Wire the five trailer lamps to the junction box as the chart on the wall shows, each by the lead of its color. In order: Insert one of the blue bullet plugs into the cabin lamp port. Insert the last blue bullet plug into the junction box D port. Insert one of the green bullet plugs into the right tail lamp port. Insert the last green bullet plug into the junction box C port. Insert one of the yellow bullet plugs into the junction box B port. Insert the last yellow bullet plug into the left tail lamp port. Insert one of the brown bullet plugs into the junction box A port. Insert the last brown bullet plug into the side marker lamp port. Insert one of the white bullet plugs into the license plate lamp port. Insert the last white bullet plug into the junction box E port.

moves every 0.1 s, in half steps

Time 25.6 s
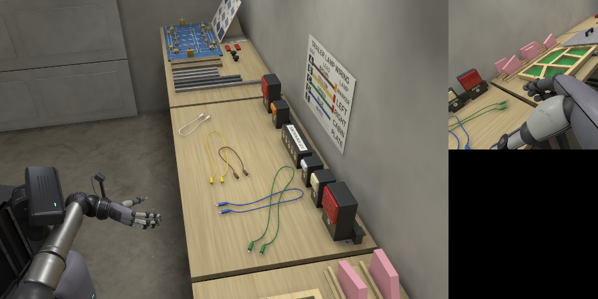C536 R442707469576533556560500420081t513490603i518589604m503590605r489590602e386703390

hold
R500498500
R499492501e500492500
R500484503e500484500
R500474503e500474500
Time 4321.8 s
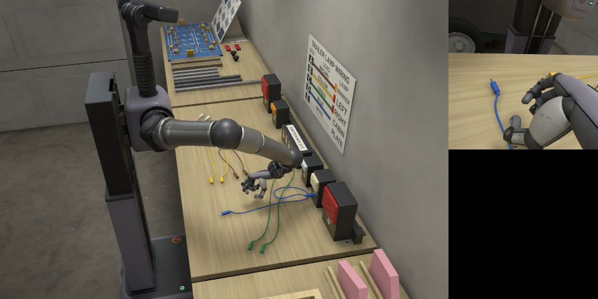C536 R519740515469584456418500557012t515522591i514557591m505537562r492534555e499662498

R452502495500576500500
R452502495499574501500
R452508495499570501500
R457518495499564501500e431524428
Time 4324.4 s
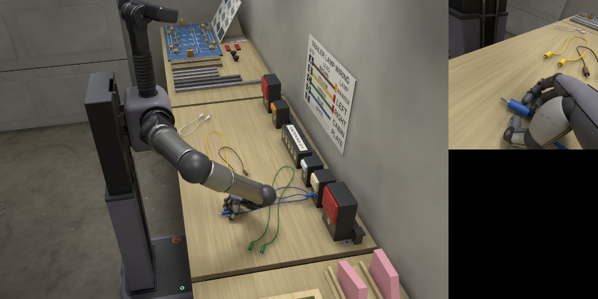C536 R497755509448584483469500595012t515522591i514557591m505536562r492534555e478672473

R499500501t500505500i500495500
hold
Ri501495500
R497500503i501495500
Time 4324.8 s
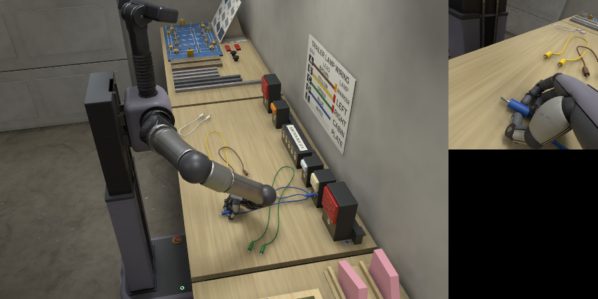C536 R497755509448584483469500595006t515526591i515552592m505536562r492534555e478672473

Rt500501500i501495500
Rt500502500i500501500
Rt500500499i500498499
Rt501510494i502488493m500500498r500500499
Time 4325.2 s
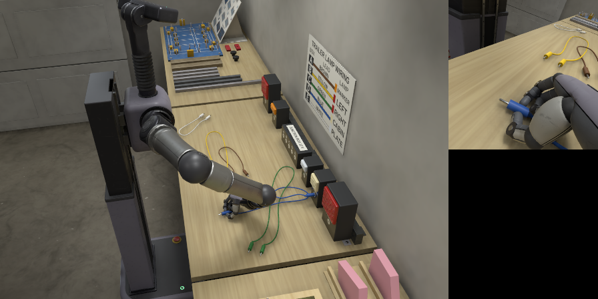C536 R496755509448584483469500595004t515527591i515551592m505536562r492534555e478672473

Rt502518488i504480486m500500497r500500497
Rt503522485i505480484
Rt503519488i504483488m500500497
Rt502516491i503485491r500500498
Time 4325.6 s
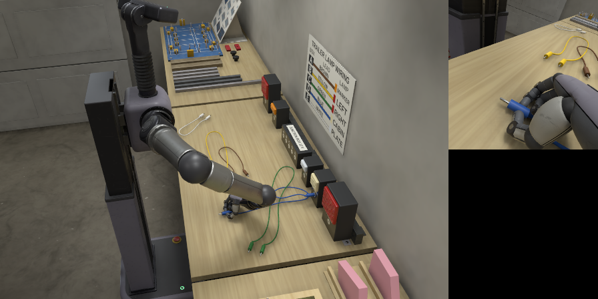C536 R496755509448584483469500595001t515529589i516547590m505536559r492534552e478672473

R501494501t501512494i502488494m500500497r500500498
R501488501t500510495i502489494r500500498
R501470501500498500500m500500497r500500498
R500450503
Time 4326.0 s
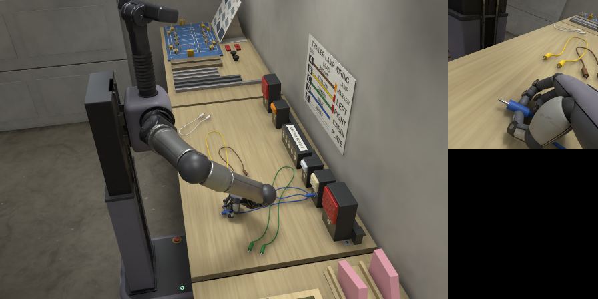C536 R497753509448584483469500595001t514529590i517547591m505537556r492534550e477672473

R507440518500480500500t502511494m500500498r500501498
R519444538499458499500t503513492i501487492m500501498
R531460557499436499500t503514492
R538476570499426501500t502511494i501490494r500501499
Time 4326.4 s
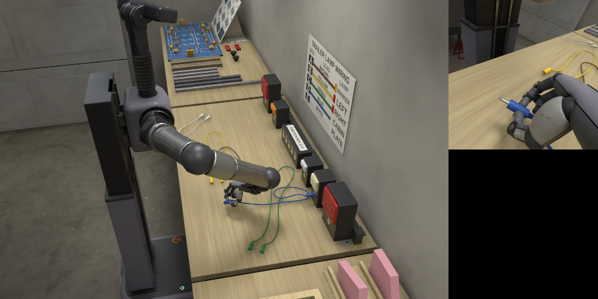C536 R499745512452584475454500589001t515529590i516547591m506537553r492535548e482666478

R537488574501422501500t502513493i503488493
R537492574501422501500t502516491i503486491
R535494573501422499500t502518489i504484489r500501499
R535492570501422499500t502520487i504482487
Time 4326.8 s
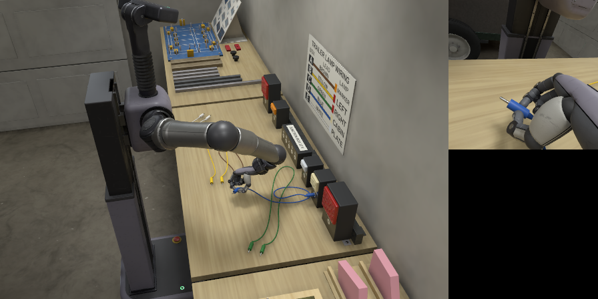C536 R507742525471584454415500553001t515529590i516547591m505538553r492536547e499661497

R535492570500422500500t503522485i505480484
R537492569500422500500t503523484i505479483
R537494569500422500500
R535494567501422499500
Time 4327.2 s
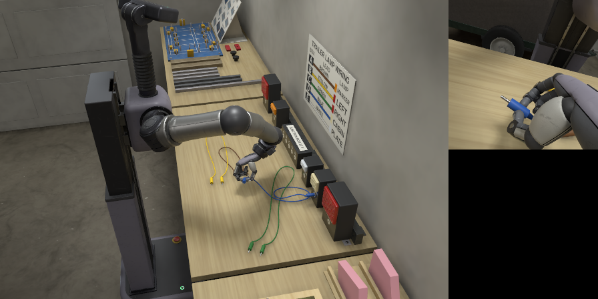C536 R514741536492584446401500514000t515529590i516547591m505538553r492536547e507660516

R534496569501422499500
R534496569501422499500t503519487i505481486
R537496569500422500500t502515491i503484490m500501499r499501499
R538496567500422500500t501511494i502488493m500501498
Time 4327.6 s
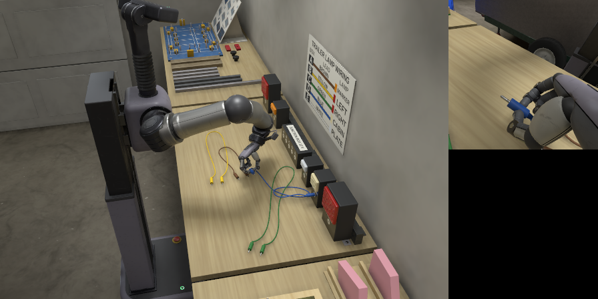C536 R522741549521584451408500461001t515529590i516547591m505538553r492537546e509660531

R538498567500422500500t501510495i502489494m500500499
R537498566500422500500
R537498566500422500500m500500501r500500501
R537498566501422499500
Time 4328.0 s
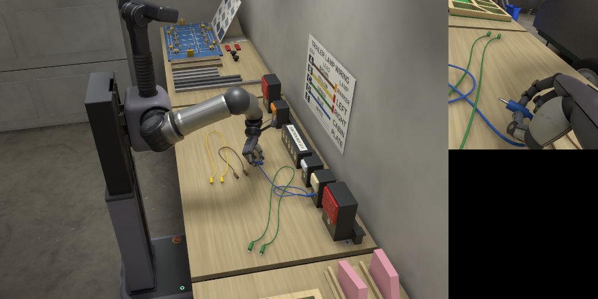C536 R530741561541584466437499423002t515528590i517547591m506538552r491537546e508659542

R538498564501422499500
R539498566500422500500
R542502566500422500500
R548506566500422500500
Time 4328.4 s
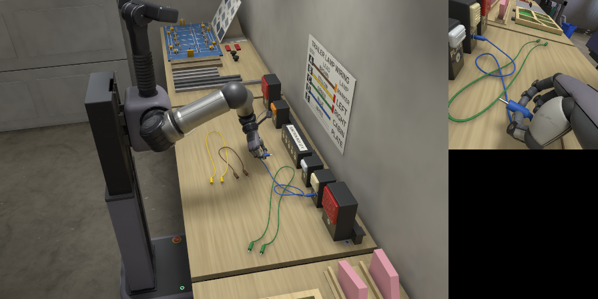C536 R536741572551585486474500404002t515528590i517547591m505538552r491537547e506657548

R560518558500436500500t502514492i501488492
R572528547500452500500t502516490i501486490
R566532533500472500500t503519489i502484488
R551526519t503520487i504482487
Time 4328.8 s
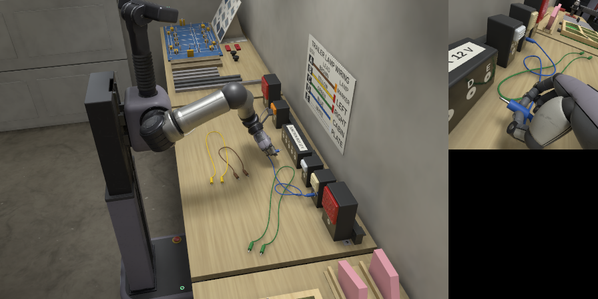C536 R549745583553585506512499401002t515528590i516547591m505538552r491537547e506660552

R528516508t504522485i505480484
Rt503519488i504482487
R503502500t502515492i503486491m500500499r500500499
R500498500501500499500t501510495i502490494
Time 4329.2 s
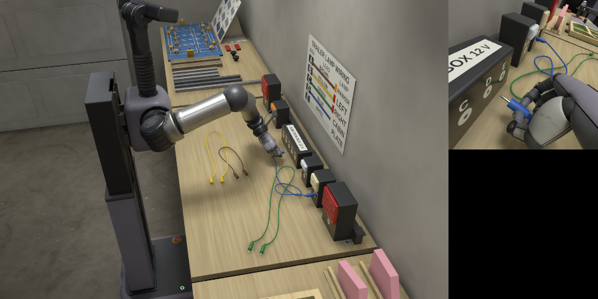C536 R553747584553585507514499401001t516529590i516547591m505538552r491537547e507663553

hold
Rm500500501
hold
hold
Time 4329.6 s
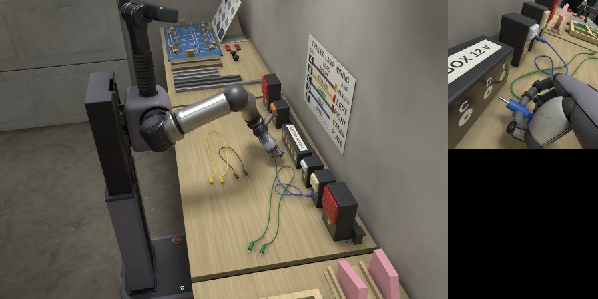C536 R553747584553585507514500401002t515528590i517547591m505538552r491537546e507663552

R500498500500500503500
R501498501499500507500
R504498501497502514500
R506496500498504523500
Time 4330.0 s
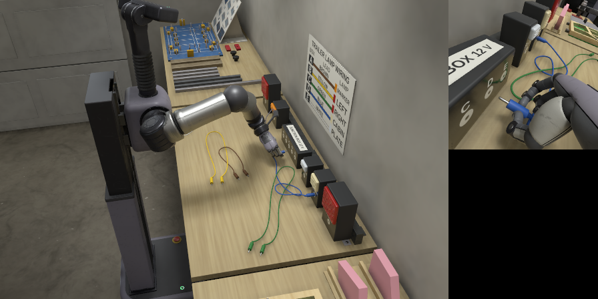C536 R553747584550587507514500401002t515528590i517547591m505538553r491537546e507663552

R507494501496504527500
R508494500496504527500
R510496501498504520500
R510496501499502513500
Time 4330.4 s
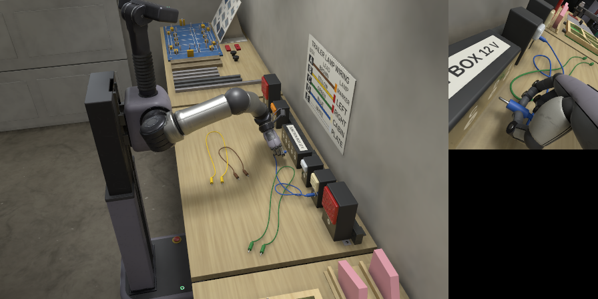C536 R554747584537593504511500401002t515528590i517547591m505538553r491537546e508665551

R511498503
R511498503500500503500
R510500504
R509498503
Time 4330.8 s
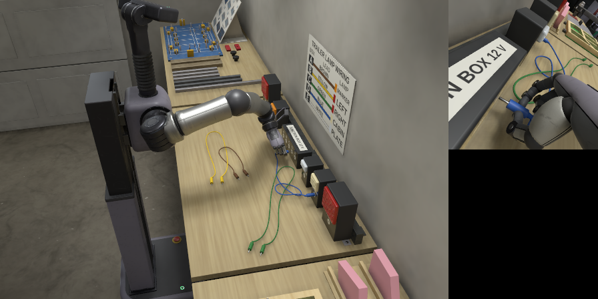C536 R557747584533594503511500401002t515528590i517547591m505538553r491537546e508667552

R506498503
R506498503
R506498503t502513493i501488492r500499501
Rt503516491i502485490
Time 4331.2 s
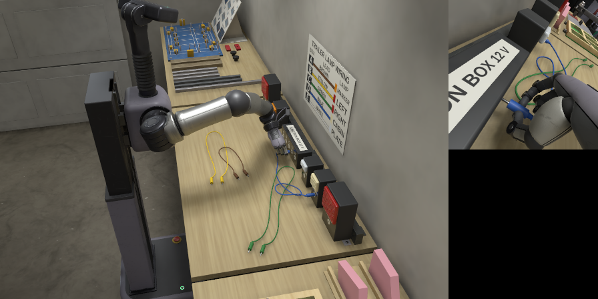C536 R558747585533594503510500401002t515528590i517547591m505538553r491537546e508667552

R501498501t503518489i503483488
Rt504520487i504482486
Rt504522485i505480484
Rt504523485
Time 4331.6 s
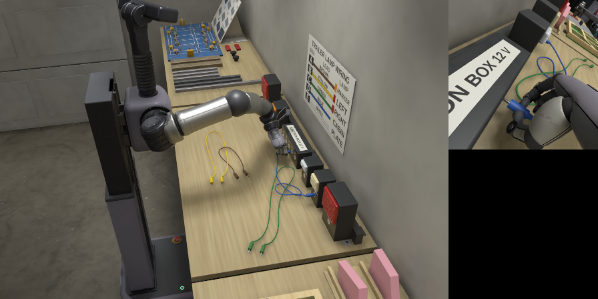C536 R558747585533594504511500401002t515528590i516547591m505538553r491536547e508667552

R504498501
R509498503
R513498504
R517500505
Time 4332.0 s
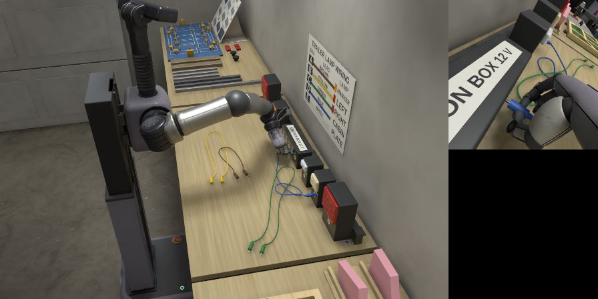C536 R559747585533594504511500401001t515529590i515547591m505538553r491536547e508668553

R519498507
R523498508
R523498508
R524498509i506478482
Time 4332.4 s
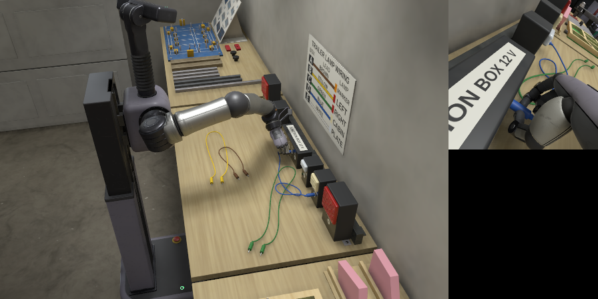C536 R560747585532595503510500401001t514530590i515548592m505538553r491536547e508670554

R520498508t504522485
hold
R509498505
R501498501
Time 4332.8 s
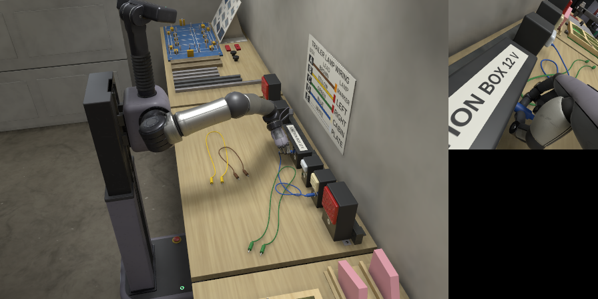C536 R561747586533594503510500401000t513530590i515548592m505538553r491536547e508670554

R496498499
R491498497
R491498497
Rt504521485i505479483
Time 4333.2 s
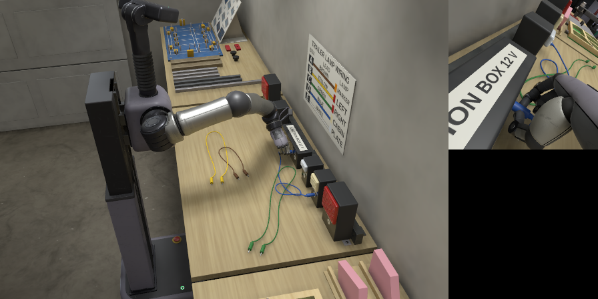C536 R561747585533594504511500401001t514530590i515548592m505538553r491536547e509669553

R497498500t502517488i504482487r500501500
R501498501t503519487i505481486
R503498503i505481485
Rt502515490i503484489m500500499r500500499
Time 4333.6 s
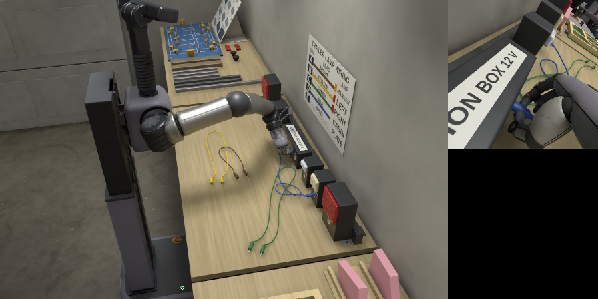C536 R561747585533594503511500401001t514530590i515548592m505538553r491537547e508669553

Rt502512493i503487492
Rt502515491i503485490
Rt503517489i504483488
Rt502516490i503484489m500500501r500500501
Rt501507496i501493496m500500501r500500501
Rt500499500i500501500m500500499r500500499
Rt500498500i500502500m500500499r500500499
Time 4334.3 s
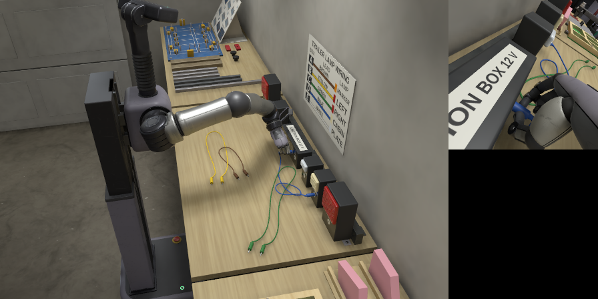C536 R561747585533594503511500401002t514529590i515548592m505538552r491537546e508669553

Rt500497500i500503500
Rt500496500i499503500
Rt500493500i499507499m500499504r500499504
Rt500496501i499506500m500498507r501498506
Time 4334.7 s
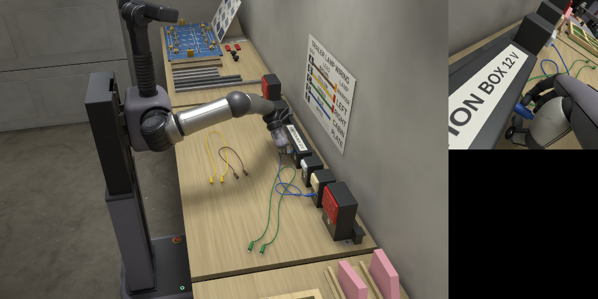C536 R561747586533594504511500401011t513522590i515555591m506538553r491536548e508669553

Rt501498501m500500506r500499506
Ri500501500m500500505r500499505
R497498500m500500505r500499504
R492490500500500494500
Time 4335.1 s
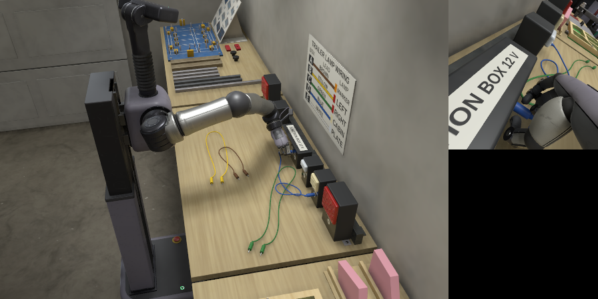C536 R561747586533594504511500401013t514522591i514557592m506537560r491534554e508669553

R483480497500500489500
R466464484501506479500r500500501
R448450467501514470500
R442458436501534473500
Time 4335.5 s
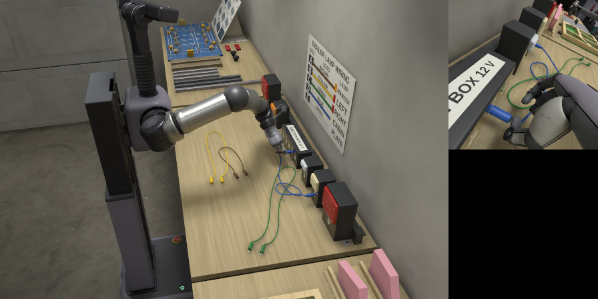C536 R555740582546589502505500400012t514522591i514557591m506537562r491534555e507662551

R446474406500552483500
R453492385500566492500
R458500376499572496500
R458502373499576499500
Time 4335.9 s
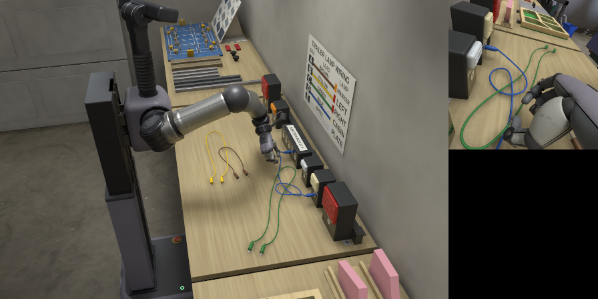C536 R547739561548586484467500406012t514522591i514557591m506537562r491534555e507657541

R458502373497576500500
R457502375497574500500
R459502375497572500500
R459502375499572499500
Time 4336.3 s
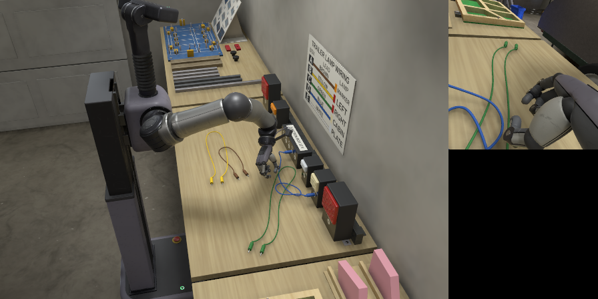C536 R540739538536586463429500429012t514522591i514557591m506537562r491534555e508657528

R458502373497574500500
R458502376497574500500
R459502375497574500500
R459502375497572500500
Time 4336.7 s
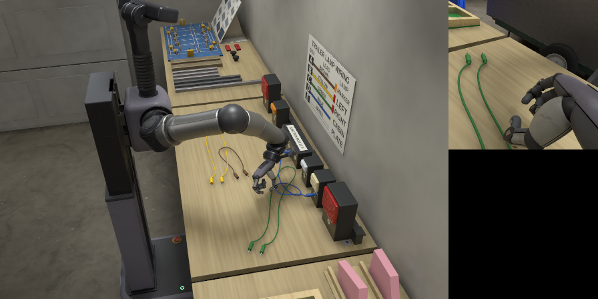C536 R533740518519585451407500462012t514522591i514557591m506537562r491534555e505658512

R459502375497572500500
R459500375497572500500
R461502376497572500500
R462508383497568500500
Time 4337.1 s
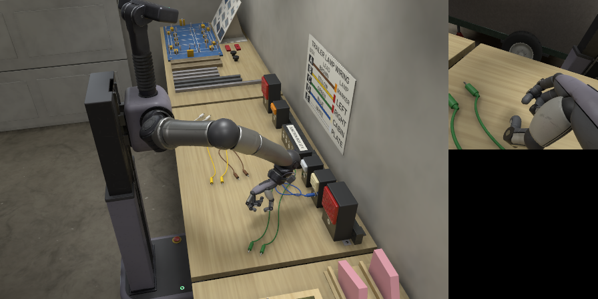C536 R525740493493584447401499512012t514522591i514557591m506537562r491534555e498661496

R466518395497562500500
R476526424497544500500
R484530456497526500500
R494522483
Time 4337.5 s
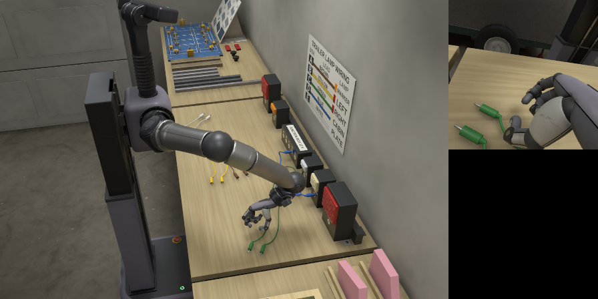C536 R520745480480584449407499537012t514522591i514557591m506537562r491534555e494666488

R497512497
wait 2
R499498501
hold
R497502494
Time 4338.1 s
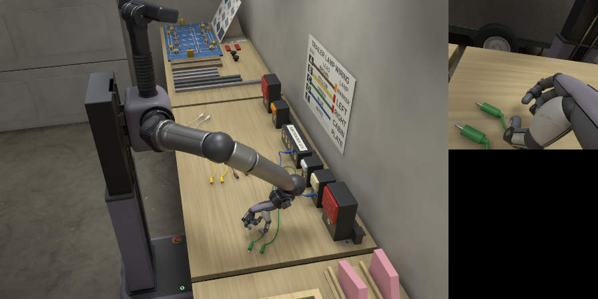C536 R520746480480584449407500537012t514522591i514557591m506537562r491534555e494667488

R494508486500498500500
R487518471500496500500
R482526458500492500500
R482532458
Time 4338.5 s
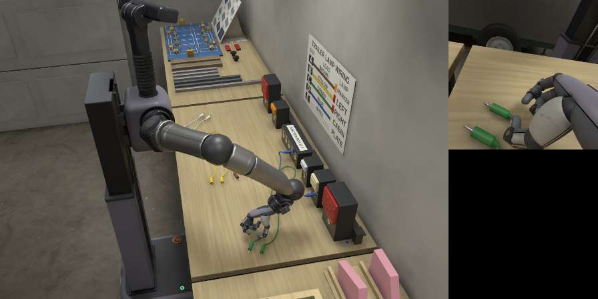C536 R519748476480584449406499535012t514522591i514557591m506537562r491534555e493668487

R487532468500494497500
R491528480
R494522489
R496514496500500500500
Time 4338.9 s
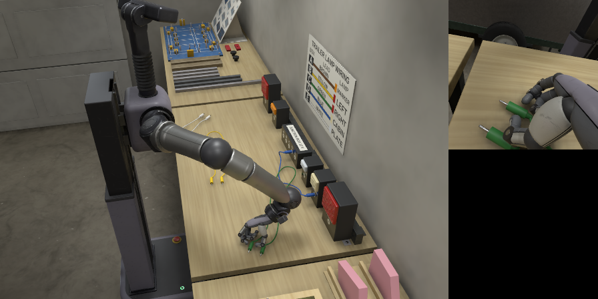C536 R517754471483584448405501532012t515522590i514557591m506537562r491534555e493670485

Rt499500500
Rt498500500
hold
Rt497500500
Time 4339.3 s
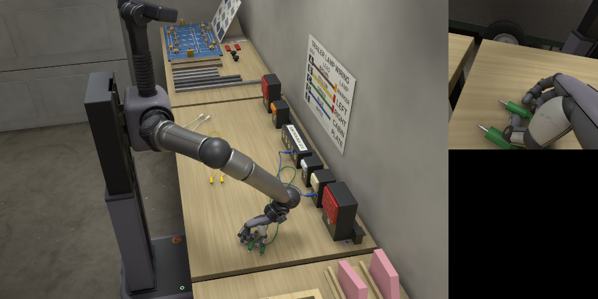C536 R517754471484584448405502532012t516522590i514557591m506537562r491534555e492670485

Rt496500500
R499510496504502504500
R497512494509502503500
R498514493517502500500t496500500
R497516492524502498500t495500500
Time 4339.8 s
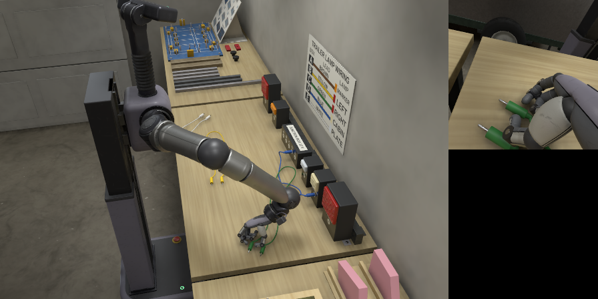C536 R517754471486587453405502532012t516522590i514557591m506537562r491534555e491670484

R497518489525504500500t495500501
R497518489521504501500
R497520492t495500501
hold
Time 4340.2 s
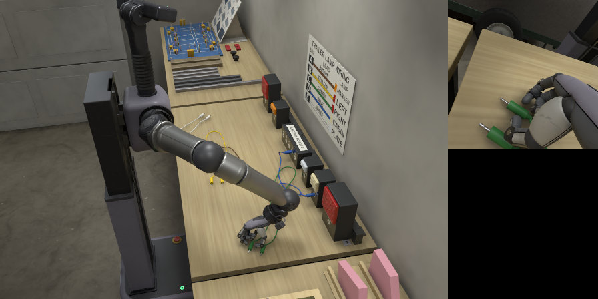C536 R517754471488592462406502533012t514522591i514557591m506537562r491534555e488671481

hold
hold
R497520492t499505500i501495500
R498520490t500505500
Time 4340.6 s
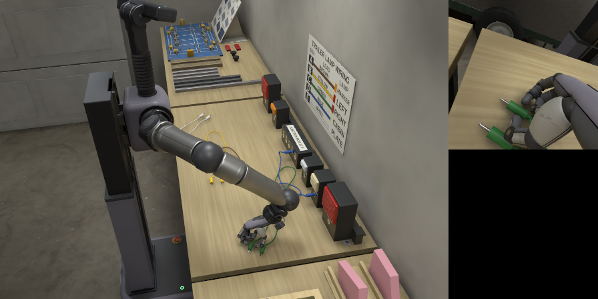C536 R517754471489592462406502533011t514522591i515556591m506537562r491534555e488671481

Ri500495500
Rt500502500i500495500
R497504497501500504500t500500501
R499500499t500495501i500501500
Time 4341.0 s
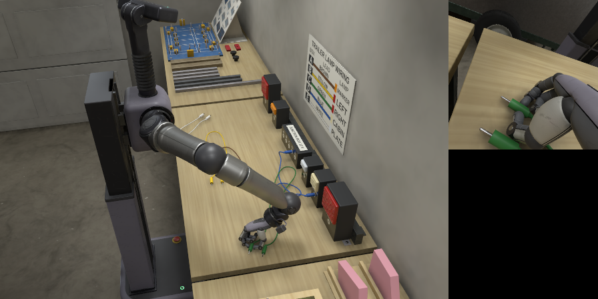C536 R517756470486592463406499534003t514528589i515550591m506537562r491534555e489672481

R499498499t501505497i502493496m500500499r500500499
R499494499t502515492i503485490m500500497r500500497
Rt503521488i504480486
Rt502516491i502485490m500500497
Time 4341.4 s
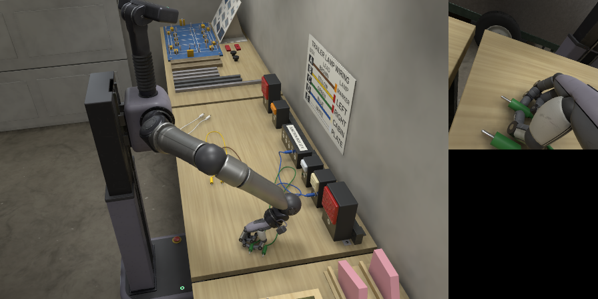C536 R517755469485592464406498534000t514529589i516548590m506537559r491534553e488672481

R499496504t502514493i502487493m500500497r500500498
Rt501509496i501491496r500500498
Rm500500497r500500498
Rr500500498
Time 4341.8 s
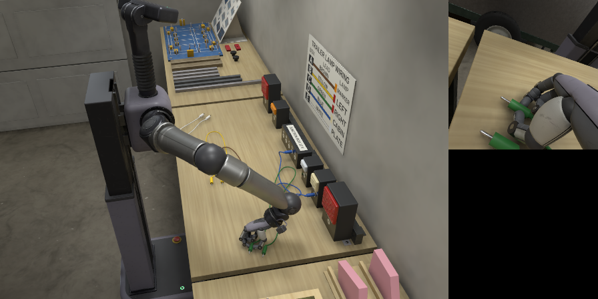C536 R517755469485592464406498534001t514529589i515548591m506537556r491534551e488672481

hold
R499494501t502509495m500500498r500501498
R499488501
R499470501
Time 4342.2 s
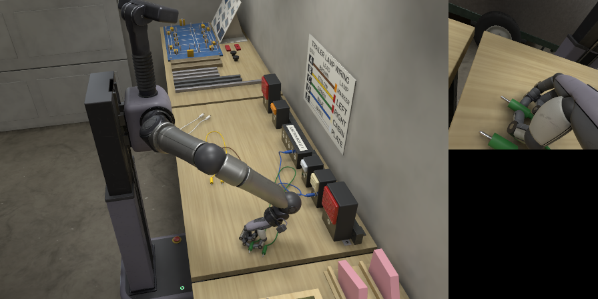C536 R517754469485592464406498534001t515529589i515548591m506537554r491535548e488671481

R500454503500498500500m500501499r500501498
R511442505499482499500
R523442511497462500500
R536454515494444500500
